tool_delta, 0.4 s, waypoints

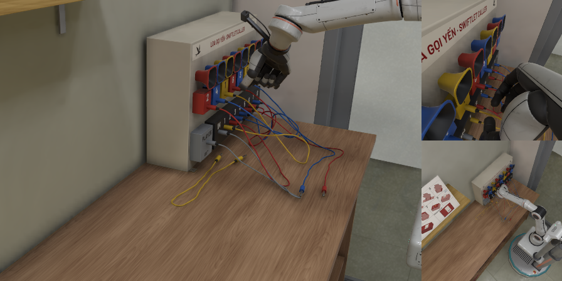R 123 459 1560, -47 87 11, 38 9 92, 11, tips 24 43 155, 25 90 157, 9 61 105, -14 57 94, -31 55 85. Base. Camera 684, 2 37 93, 100 -4 0

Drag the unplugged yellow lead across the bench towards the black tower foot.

R480359536497500499501t500500500i500500500m500500500r500500500l500500500 B500500500
